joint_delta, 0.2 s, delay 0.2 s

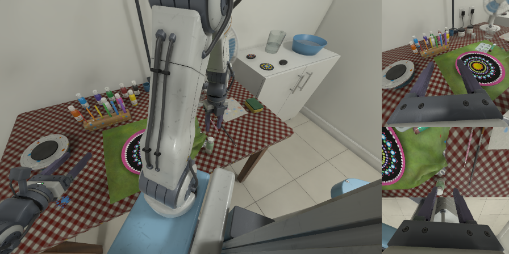R joints 95 15 130 -5 38 139, 241 -492 142, -5 4 -100, -77 -64 1, 41. L joints -30 32 136 135 60 9, 618 -176 190, 32 -88 -36, -94 -34 0, 60. Torso joints 644. Camera 187 -72 631, 22 -60 -76, -94 -34 0

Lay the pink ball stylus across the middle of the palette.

R490684313537484481485
